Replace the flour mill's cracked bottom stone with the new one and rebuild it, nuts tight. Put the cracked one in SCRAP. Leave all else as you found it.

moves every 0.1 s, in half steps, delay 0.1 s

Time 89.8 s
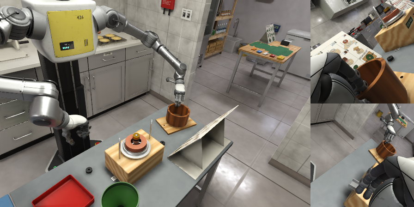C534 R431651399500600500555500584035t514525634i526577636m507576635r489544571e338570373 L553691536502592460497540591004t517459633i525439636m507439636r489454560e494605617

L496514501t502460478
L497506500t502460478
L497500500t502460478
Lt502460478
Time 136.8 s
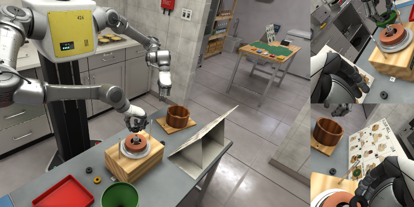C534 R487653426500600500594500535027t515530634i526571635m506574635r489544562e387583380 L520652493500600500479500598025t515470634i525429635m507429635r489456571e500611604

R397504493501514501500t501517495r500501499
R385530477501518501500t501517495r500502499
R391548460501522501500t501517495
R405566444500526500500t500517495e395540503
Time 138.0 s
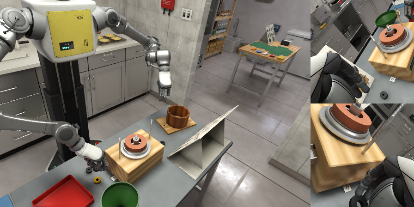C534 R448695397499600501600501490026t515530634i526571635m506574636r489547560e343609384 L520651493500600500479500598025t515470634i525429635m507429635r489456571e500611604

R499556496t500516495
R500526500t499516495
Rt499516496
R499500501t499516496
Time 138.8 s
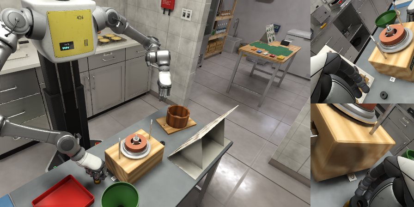C534 R448706396500600500599500486026t515530634i525570635m506574636r489547560e343618390 L520651493500600500479500598025t515470634i525429635m507429635r489456571e500611604

Rt499516495
R500498500t498516495
Rt498516496i499494498
Rt498516496
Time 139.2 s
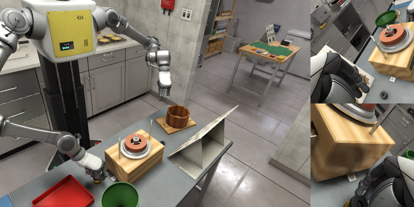C534 R448706396500600500599500486027t515530634i525571635m506574636r489547560e344618390 L520651493500600500479500598025t515470634i525429635m507429635r489456571e500611604

R499498501t498516496i499493498
R499504501t498517495
R498514504t498512497i499496499m500493497
R497520503t497512497
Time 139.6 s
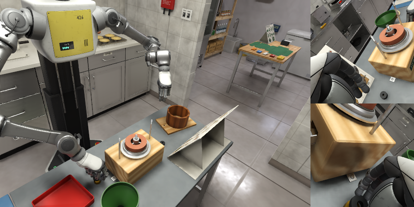C534 R448707396500600500599500486027t515529634i526571635m506573635r489547560e344618390 L520651493500600500479500598025t515470634i525429635m507429635r489456571e500611604

R497518503t497512497
R497512500499502499500t497512497
R499504501t497512497
Rt497512497
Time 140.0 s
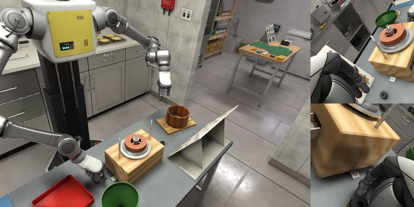C534 R448710396500600500599500486027t515529634i526572635m506574635r489547560e344621392 L520651493500600500479500598025t515470634i525429635m507429635r489456571e500611604

Rt497512497
Rt497512497m501493498
Rt497512497
Rt497512497
Rt497512497
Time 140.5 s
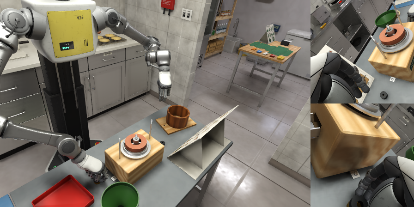C534 R448710396500600500599500486028t515529634i526572635m507574635r489547560e344621393 L520651493500600500479500598025t515470634i525429635m507429635r489456571e500611604

Rt497512497
Rt497512497
Rt497512497
Rt497512497
Rt498508498i500497499m500495498 L496498496
Rt499502500i500499500m500499500 L486494477
Rt500499500i500501500m500501500 L474486453
R497500500 L464466427
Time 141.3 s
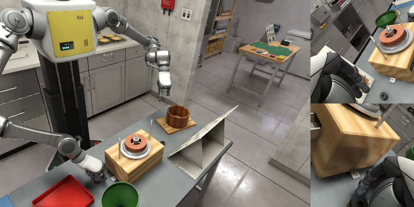C534 R448710396500600500599500486028t515528634i526572635m507574635r489547560e344621393 L519651491500600500479500598025t515470634i525429635m507429635r489456571e501613602

R497496500i500501500m500501500 L456446410
R497484500t500499500i500501500m500501500 L452430402
R497472500t500497500i500504500m500504500 L452428402
R499462501t499494500i500505500m500505500r500498504 L452444405
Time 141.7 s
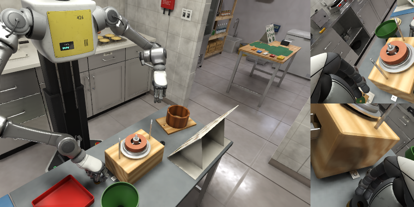C534 R448709396500600500599500486031t515527634i526573635m507576636r489547560e343621392 L511642474500600500479500598025t515470634i525429635m507429635r489456571e508617583

R499454501t499496500m500503500r500499505 L453470410
R499432501r500499506 L457510417
R497410500i500501500m499499500r500499506e497440462 L463550425
R497392500r500499505 L469582438
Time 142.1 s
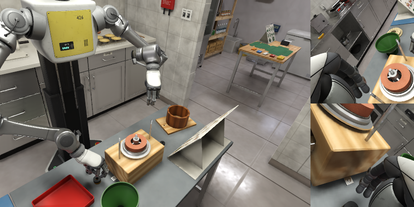C534 R448699396501600500599499486041t514522634i526578635m507580636r489546565e342615388 L502636454500600501479499598025t515470634i525429635m507429635r489456571e511619559

R496380496r500498504 L474592453
R490374490r500499502 L482580470
R484376483 L491556484
R477386475 L496530496
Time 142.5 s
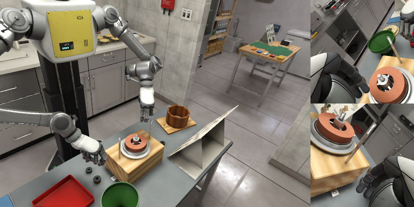C534 R447675394501600500599499485041t514522634i526579635m507579635r489543571e338599380 L496653443499600501479499598025t515470634i525429635m507429635r489456571e504628551

R475400471e479404475
R481422480e486422483
R489444488e493448490
R496472496e502478496
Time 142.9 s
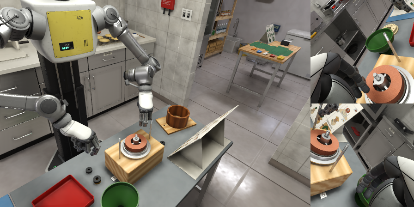C534 R442655389501600500599499486041t514522634i526579635m507579635r489543571e333581376 L495656442500600500479500598025t515470634i525429635m507429635r489456571e502630551

hold
R499498501
hold
hold
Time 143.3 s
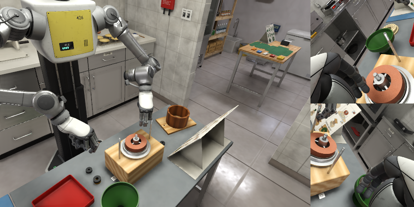C534 R442652388500600500599500486041t514522634i526579635m507579635r489543571e332578375 L496657442500600500479500598025t515470634i525429635m507429635r489456571e502630551

hold
R500498503 L501498504
R501498504 L503498506
hold
hold
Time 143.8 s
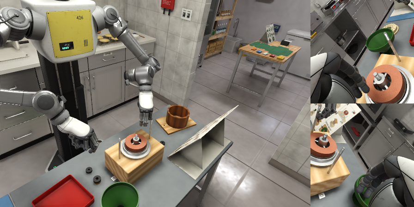C534 R442652388500600500599500486041t514522634i526579635m507579635r489543571e332578375 L496656442500600500479500598025t515470634i525429635m507429635r489456571e502630551

hold
Li500499500
Lt498510502i501486500m500494500r500500502
Lt495533501i502461496m501473499r499498517
Lt492555490i500442484m500448490r497471544
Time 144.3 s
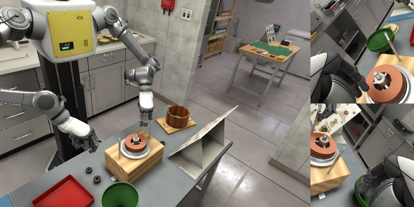C534 R442651388500600500599500486041t514522634i526579635m507579635r489543571e332578375 L496656442500600500479500598037t514476635i526420636m507425635r489456573e502630551

Lt493554482i498450481m500446483r495421542
Lt496537480i498472485m499460481r500412519
Li499486489r502438495
Lm500490492r504477491
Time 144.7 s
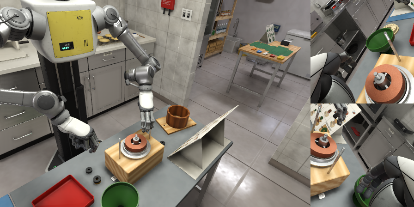C534 R442651388500600500599500486041t514522634i526579635m507579635r489543571e332578375 L496656442500600500479500598104t506534620i525363617m507364618r486375618e502630551

Lr501488493
L497498500t500498501i500503503m500503503r500497500
L493502490t501494504i500507507m500508508r500503505
L488504478t501492508i500510509m500511510r500509509
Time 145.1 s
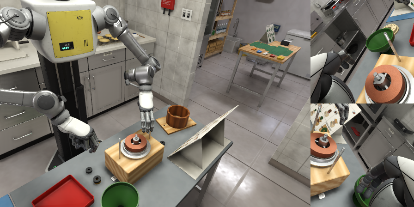C534 R442651389500600500599500486041t514522634i526579635m507579635r489543571e332578375 L496656442500600500479500598104t506538616i525360614m507360615r488360611e502630551

L483502464t501489509i500511509m500511509r500511509
L477500453499500501500t501489507i500511509m500511508r500511509
L473502448t501488505i500511508m500511507r500511508
L473508451499500501500i500511508m500510507r500511507
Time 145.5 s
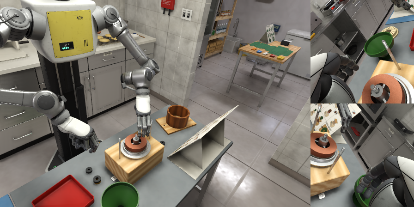C534 R442651388500600500599500486041t514522634i526579635m507579635r489543571e332578375 L492657433499600500479500598104t507525625i525374626m507375627r489374623e500631543

L481514463i500505503m500504503r500505503
L488520476t500498500i500505503m500504503r500504502
L493524490t500497501m500502501
L496520498t499498500i500506502m500504501
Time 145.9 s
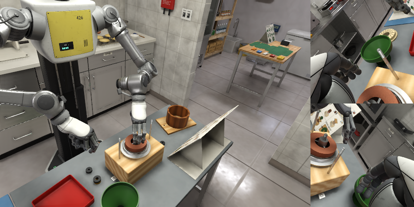C534 R442652388500600500599500486041t514522634i526579635m507579635r489543571e332578375 L488661425499600500479500598104t508518629i525382632m507382633r489382628e497632535

L500512503t499482504i500513504m500507501
Lt500498501i500499500m500499500
Lt499492503i500502501m500501501
Lt499507499i500493498m500496500
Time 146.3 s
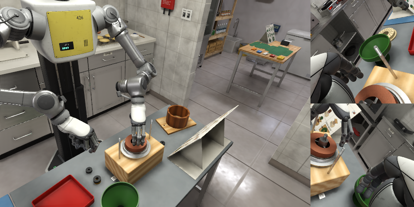C534 R442651388500600500599500486041t514522634i526579635m507579635r489543571e332578375 L488664425499600500479500598104t509509632i525388634m507385634r489383629e496634535

L500500503
L500510503m500498499
L500522503
L500530503
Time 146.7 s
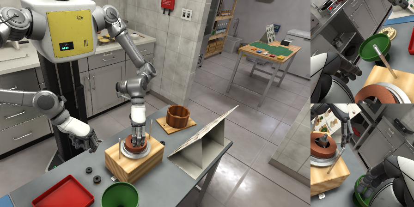C534 R442651388500600500599500486041t514522634i526579635m507579635r489543571e332578375 L488665425499600500479500598104t508513631i525384633m507383633r489383629e495634535

L500532503
L500534503
L500532503
L500526503
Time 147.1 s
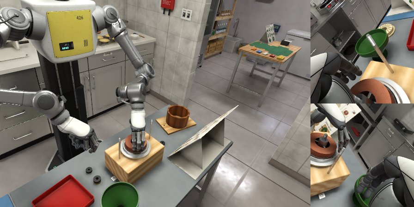C534 R442651388500600500599500486041t514522634i526579635m507579635r489543571e332578375 L488673425499600500479500598104t508514631i525384633m507383633r489383629e493636537

L499518501
hold
L498502504
hold
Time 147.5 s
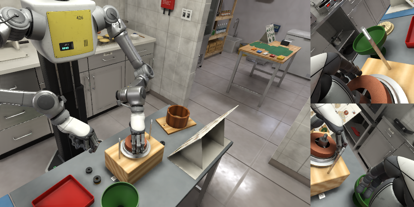C534 R442651388500600500599500486041t514522634i526579635m507579635r489543571e332578375 L488676425499600500479500598104t508514631i525384633m507383633r489383629e492637537

hold
Lt500498501i500504502m500502501r500501501
Lt501495502i500506502m500505502r500504502
Li500507502r500504502
Lt500497502m500504501r500504501
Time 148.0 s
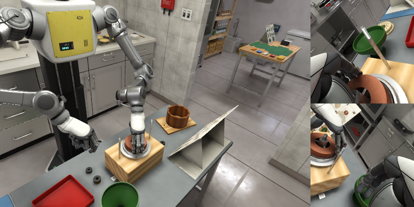C534 R442651388500600500599500486041t514522634i526579635m507579635r489543571e332578375 L488676425499600500479500598104t509512632i525387635m507385634r489384630e491637537

Lt500498501i500504500m500504500r500504501
Lt500502499i500506500m500506500r500505500
Lt500499500i500501500m500501500r500507500
Lt500479504i500510502m500506501r500506500
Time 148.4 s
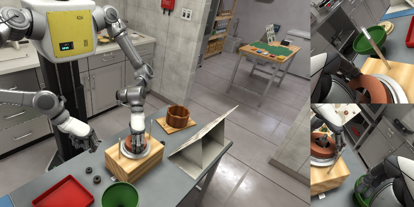C534 R442652388500600500599500486041t514522634i526579635m507579635r489543571e332578375 L488676425499600500479500598103t509511633i525393635m507390635r489390631e492637537

L500496503t501458503i499520503m500511501
Lt502446500i499528502m500516501r500509501
Lt502448499
Lt502447499i498531501m499519500
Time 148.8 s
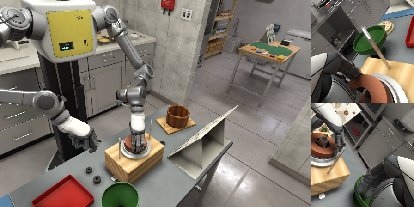C534 R442651389500600500599500486041t514522634i526579635m507579635r489543571e332578375 L488676425499600500479500598098t509507634i525394636m507391635r489394631e492637537

Lt502447499
Lt502447499
Lt502446499
L500494503t502446499m500518500
L500480503t502446499
L500462503t502446499
L500446503t502446499
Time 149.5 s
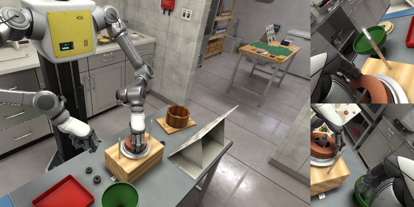C534 R442652388500600500599500486041t514522634i526579635m507579635r489543571e332578375 L488675425498600500479500598098t509507634i525395636m507391635r488395631e492637537

L500440503t501446499
L500440503t501447499
L500442503t501447499
L500442503t501447499r501509501
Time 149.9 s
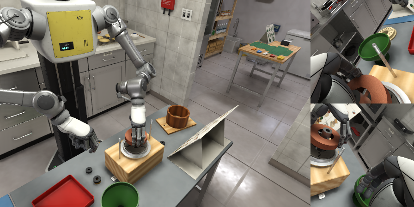C534 R442651388500600500599500486041t514522634i526579635m507579635r489543571e332578375 L488664425499600499479500598098t509507634i525395636m507391635r488395631e495634536

L498444504t501447499
L494448514500502500500t501447499
L486458529500504500500t501447499r501508501
L473480553500508500500t501447499
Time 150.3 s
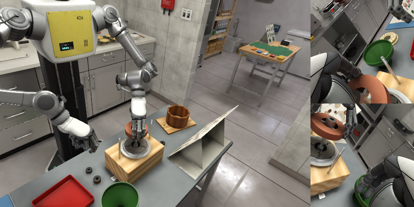C534 R442652388500600500599500486041t514522634i526579635m507579635r489543571e332578375 L488654426499600499480500598098t509507634i525395636m507391635r489395631e498631534

L463506571501510501500t501447499
L460526580501512501500t501447499
L458540578500516500500t501447499
L460550577500518500500t501447499e489514579
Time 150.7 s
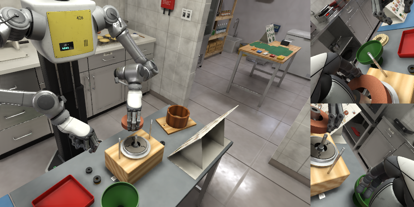C534 R442651389500600500599500486041t514522634i526579635m507579635r489543571e332578375 L481654439498600500486500599098t509507634i525395636m507391635r489395631e498634545

L461558572501518501500t501447499e488512577
L464562567501516501500t501447499m499518500e484510573
L467568561501518499500t501447499
L470572559500518500500t501447499
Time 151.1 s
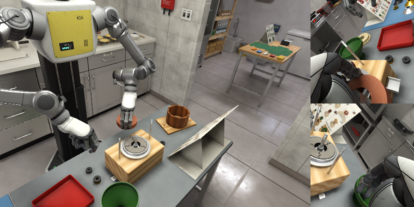C534 R442651389500600500599500486041t514522634i526579635m507579635r489543571e332578375 L473666453498600500499500600098t509507634i525395636m507391635r489395631e494637562

L475578552500518500500t501447499
L476582545500516500500t501447499
L481586538500516500500t501447499
L485588528500514500500t501447499
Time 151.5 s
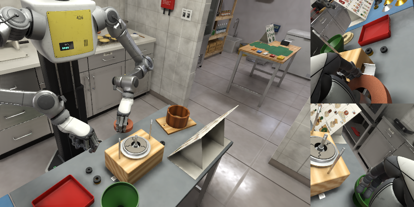C534 R442651389500600500599500486041t514522634i526579635m507579635r489543571e332578375 L467683464499600500512500599098t509507634i525395636m507391635r489395631e489638574

L490590521500512500500t501447499
L494584514500510500500t501447499
L495574510500508500500t501447499
L497550506t501447499
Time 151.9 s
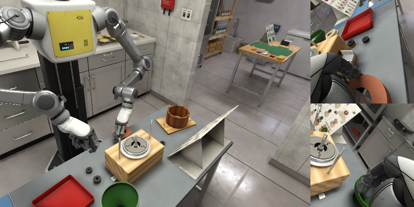C534 R442651389500600500599500486041t514522634i526579635m507579635r489543571e332578375 L465703468498600501521500598098t509507634i525395636m507391635r489395631e486640578

L497528503t501447499
L499516501t501447499
L499512501t501447499
L500506503t501447499
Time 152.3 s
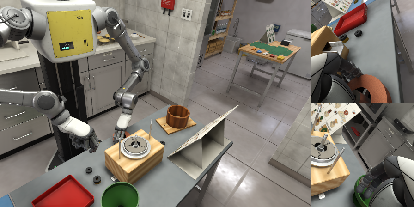C534 R442651389500600500599500486041t514522634i526579635m507579635r489543571e332578375 L465712469498600501523500597098t509507634i525395636m507391635r489395631e483642577

Lt501447499
Lt500447499
Lt500447499
L501500501t500463502i498521501m499513500r501506501
Lt500489502i499506501m500504500r500502500
L500500503500502500500t500501500i500499500m500499500r500499500
hold
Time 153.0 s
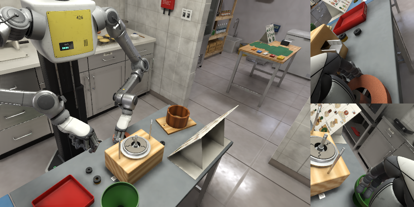C534 R442651389500600500599500486041t514522634i526579635m507579635r489543571e332578375 L465713469499600501523500597099t509508634i525394635m507391635r489394631e483642577

L500496503500500500500i500500501m500499500r500499500
L499480501t500499500i500500501m500499500r500499500
L499462501t500501499i500498500m500497499r500496500
L500452503t499507497i500493497m500494498r500491499
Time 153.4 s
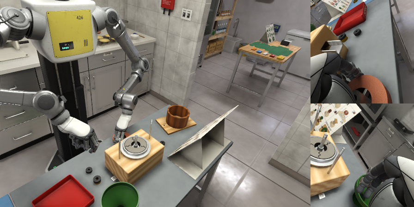C534 R442652388500600500599500486041t514522634i526579635m507579635r489543571e332578375 L465711469499600501523499597103t509510633i525391636m507389635r489393631e484642577

L500448503t499505498r500491498
L499438501500508500500
L499430501500514500500
L501426501499520499500
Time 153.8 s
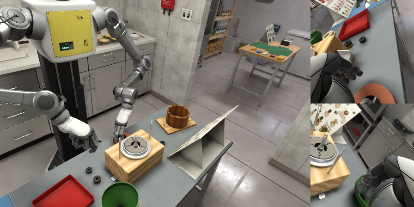C534 R442651389500600500599500486041t514522634i526579635m507579635r489543571e332578375 L464700469499600500525500597104t508514631i525385633m507383633r489383630e488639578

L499428501499520499500
L499442501500516500500
L500462503500510500500
L499480501
